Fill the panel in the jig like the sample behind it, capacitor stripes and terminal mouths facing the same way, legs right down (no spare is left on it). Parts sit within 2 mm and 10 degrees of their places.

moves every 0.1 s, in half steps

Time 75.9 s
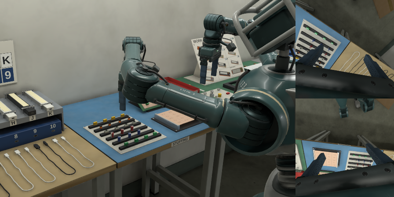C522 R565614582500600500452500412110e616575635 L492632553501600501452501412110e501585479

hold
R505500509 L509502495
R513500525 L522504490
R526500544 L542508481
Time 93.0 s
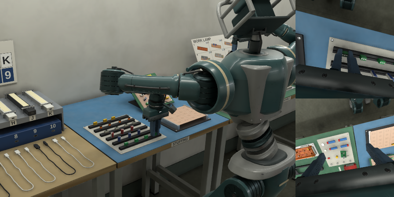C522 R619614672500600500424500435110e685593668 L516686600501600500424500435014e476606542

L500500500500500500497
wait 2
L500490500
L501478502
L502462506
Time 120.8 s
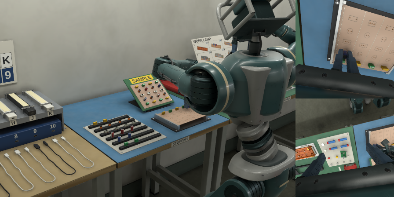C522 R619614672500600500424500435110e685594668 L557681667500600500424500435011e522610603

L498506501
hold
hold
hold
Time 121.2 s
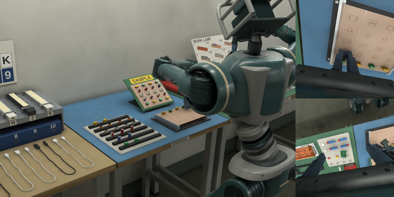C522 R619614672500600500424500435110e685594668 L557681667500600500424500435011e522611603

Re503494497 L501506502500500500497
L501512502500500500497
L502510499500500500497
L500506500500500500497
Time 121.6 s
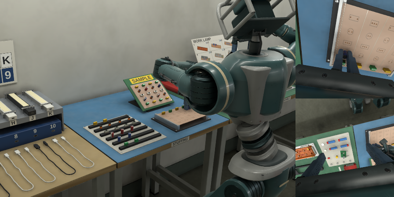C522 R619614672500600500424500435110e685593668 L557683667500600500424500435011e523612603

L500504500500500500497
L500502500500500500497
L500502500500500500497
L500502500500500500497
L500502500500500500510
hold
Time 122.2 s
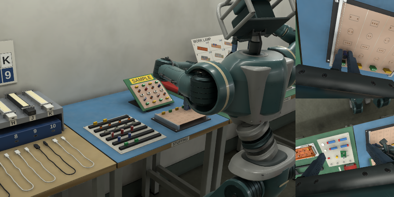C522 R619614672500600500424500435110e685593668 L557683667500600500424500435018e523612603

hold
hold
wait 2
L500488500
L500476500
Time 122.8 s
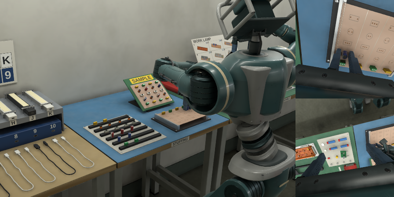C522 R619614672500600500424500435110e685593668 L557683667500600500424500435021e523611603

L495472498
L485474494
L463480485
L443490475
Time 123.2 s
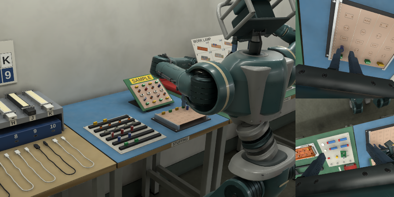C522 R619614672500600500424500435110e685593668 L553677666500600500424500435021e518608601

L426494470
L419496467
L418500465
L418502465
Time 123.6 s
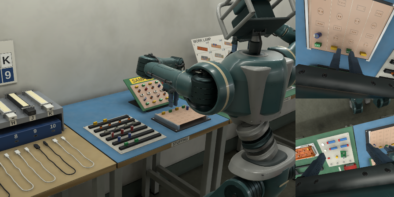C522 R619614672500600500424500435110e685593668 L536676658501600500424501435021e504606592

L416500465
L416500465
L418500465
L418500465
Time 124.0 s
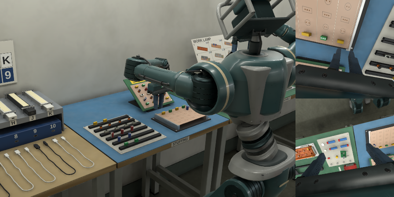C522 R619614672500600500424500435110e685593668 L518676650501600500424501435021e493606581

L416500465
L417500467
L419504467
L421508466
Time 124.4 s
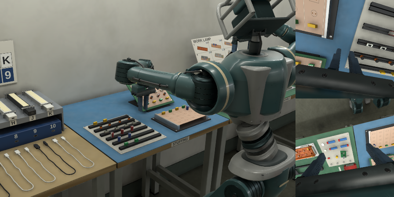C522 R619614672500600500424500435110e685593668 L499676643501600500424501435021e486606571

L428514470500500500500
L441518476
L463518483
L480514492
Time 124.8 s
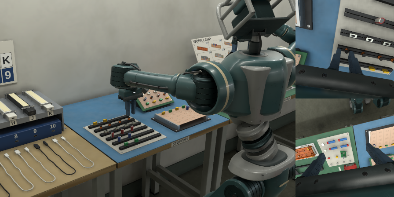C522 R619614672500600500424500435110e685593668 L486680637501600500424501435021e482608564

hold
L500502500
hold
hold
L500512500
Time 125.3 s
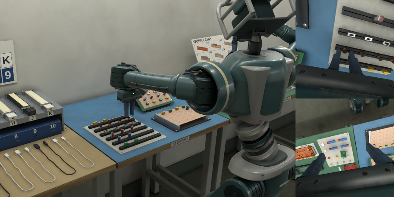C522 R619614672500600500424500435110e685593668 L485681637500600500424500435021e482608564

L501522502
L501522502
L501516502500500500497
L500510500
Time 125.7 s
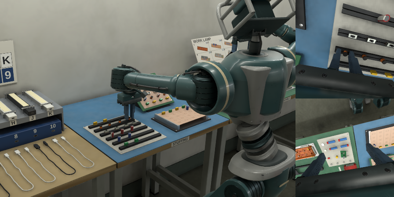C522 R619614672500600500424500435110e685593668 L486685637501600500424500435019e483610565

L500506500500500500497
hold
L500502500500500500497
hold
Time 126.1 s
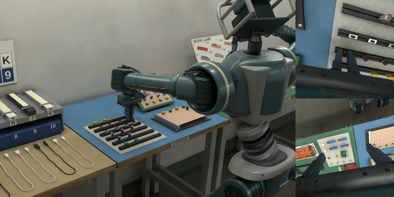C522 R619614672500600500424500435110e685593668 L486686637500600500424500435013e483611565

L500500500500500500497
hold
L500500500500500500497
hold
hold
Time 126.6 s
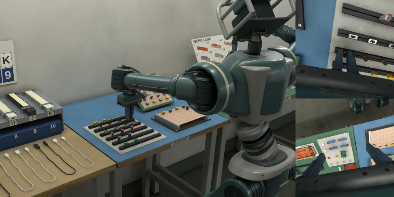C522 R619614672500600500424500435110e685593668 L486686637500600500424500435011e483611565

L500490500
L500478500
L504462501
L515452506
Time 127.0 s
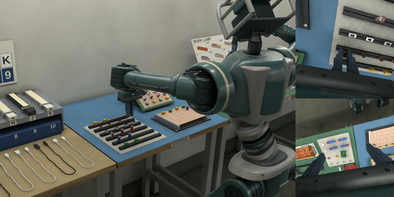C522 R619614672500600500424500435110e685593668 L486680637500600500424500435011e483609565

L536460513e505474513
L560474522e514480527
L575488527e519492536
L584496530e523498541
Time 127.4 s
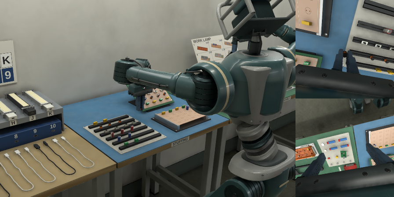C522 R619614672500600500424500435110e685593668 L500675642500600500424500435011e485605570

L586498530e528496545
L586500530
L587500531
L587500531
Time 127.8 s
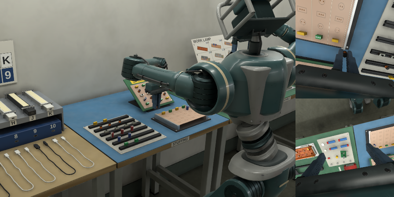C522 R619614672500600500424500435110e685593668 L520675649501600500424500435011e492604580

L586502530
L587500531
L587502531
L584506530
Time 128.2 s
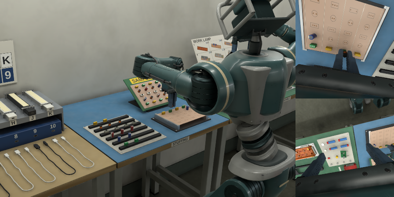C522 R619614672500600500424500435110e685593668 L539675656501600499424500435011e502606591

L568514525
L548520517
L529524509
L512522504
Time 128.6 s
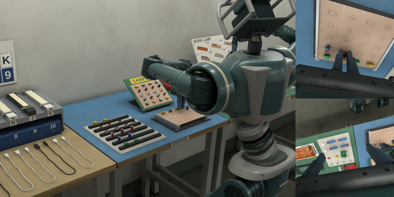C522 R619614672500600500424500435110e685593668 L548680660501600499424500435011e511608597

L503514501
L500506500
hold
hold
L500506500500500500497
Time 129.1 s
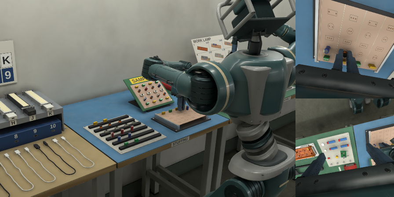C522 R619614672500600500424500435110e685593668 L549681660501600500424500435011e511610597

L500512500500500500504
L500512500
L500506500
L500502500
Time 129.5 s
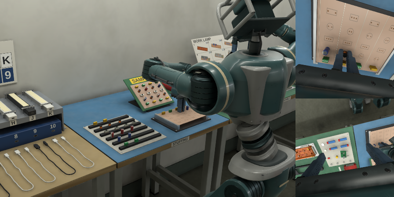C522 R619614672500600500424500435110e685593668 L549683660501600500424500435010e511611597

hold
hold
L500502500500500500510
L500502500500500500509
hold
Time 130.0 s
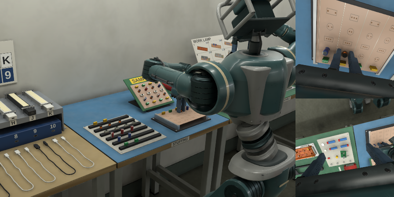C522 R619614672500600500424500435110e685593668 L549683660501600500424500435019e511611597

hold
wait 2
L500488500
L499476498
L494472496
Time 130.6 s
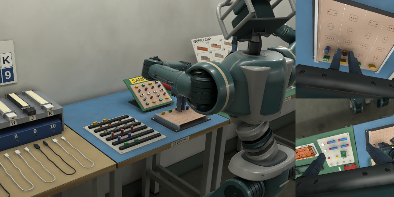C522 R619614672500600500424500435110e685593668 L548681660501600500424500435019e511609597

L489474491500500500503
L471480476
L450488460
L434494444
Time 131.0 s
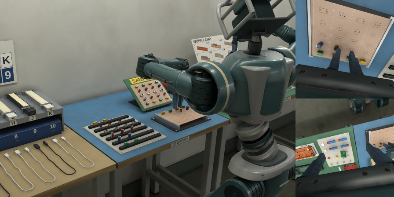C522 R619614672500600500424500435110e685593668 L542676654501600500424501435022e504606592

L425498435
L420498432
L417500431e439486422
L419500431
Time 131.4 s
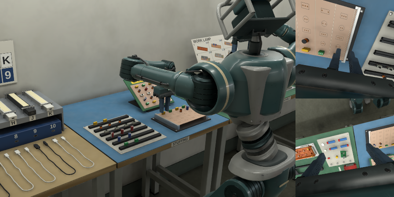C522 R619614672500600500424500435110e685593668 L525676639501600500424501435022e489604576

L421500430
L419500431
L420502432
L420504432
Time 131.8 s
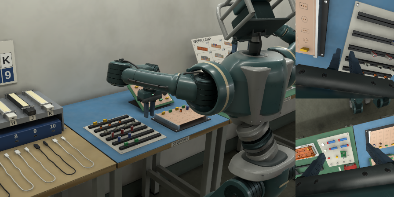C522 R619614672500600500424500435110e685593668 L507676624501600500424501435022e479603556

L422508434
L434514444e486502435
L450518458e493502454
L467518473e497502472
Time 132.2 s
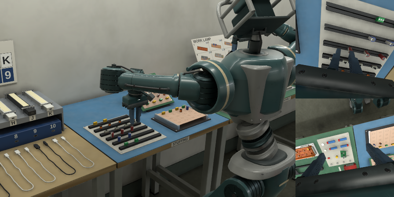C522 R619614672500600500424500435110e686592667 L492679611501600500424501435022e476604541

L485516486
L494506496
L497502499
hold
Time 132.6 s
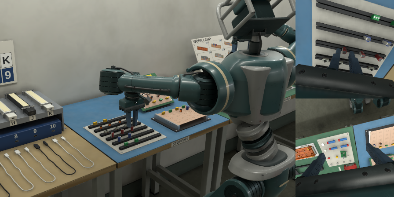C522 R619614672500600500424500435110e685593668 L490681609501600500424501435022e476604539

hold
L503510501
L505520502
L503522501
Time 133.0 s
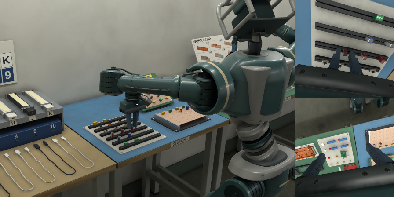C522 R619614672500600500424500435110e685593668 L491683610501600500424500435022e476605540

L500518500500500500497
L500512500
L501506502500500500497
L501502502500500500497
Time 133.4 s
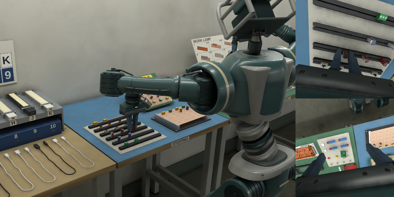C522 R619614672500600500424500435110e685593668 L491686610501600500424500435016e476607541

L500500500500500500497
L500500500500500500497
L500500500500500500497
L500500500500500500497
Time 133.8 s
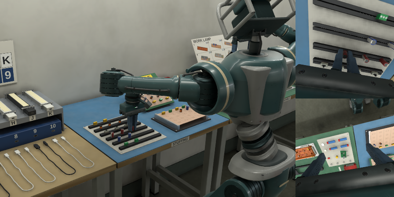C522 R619614672500600500424500435110e685593668 L491686610501600500424500435012e476607541

L500500500500500500497
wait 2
L500490500
L502478499
L505462502
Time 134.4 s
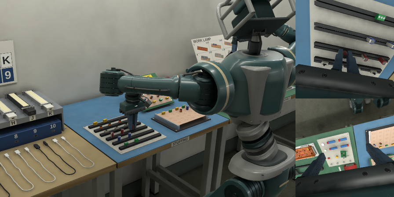C522 R619614672500600500424500435110e685593668 L491684610501600500424500435011e476606540

L511452509
L529460524
L546476541
L558488552
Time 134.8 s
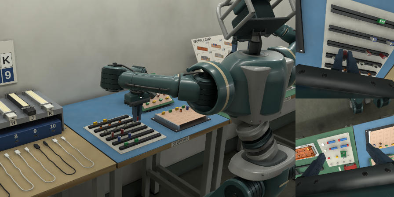C522 R619614672500600500424500435110e685593668 L497675615501600500424500435011e477603546

L566496558e519492574
L569500559
L566498558
L568500557
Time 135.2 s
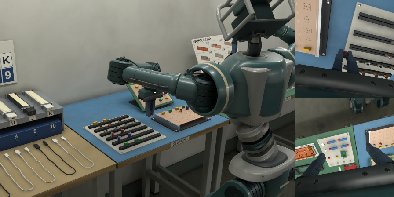C522 R619614672500600500424500435110e685594668 L512675628501600499424500435011e482602562

L566500558
L566500558
L566500558
L566502558
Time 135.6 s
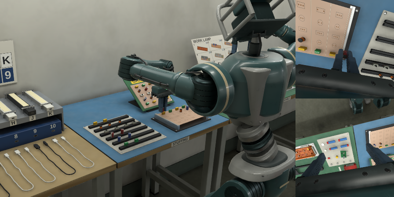C522 R619614672500600500424500435110e685593668 L526675641501600499424500435011e491603578

L566506556
L554514545
L539522533
L524524519
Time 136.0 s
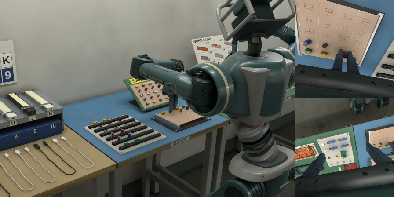C522 R619614672500600500424500435110e685594668 L538678651501600499424500435011e501607589

L510522509
L501514504
L500506500
hold
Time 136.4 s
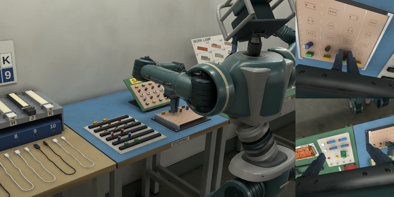C522 R619614672500600500424500435110e685594668 L540681653501600499424500435011e502608590

hold
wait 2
L498500501500500500497
L498502501500500500497
L500506500500500500497
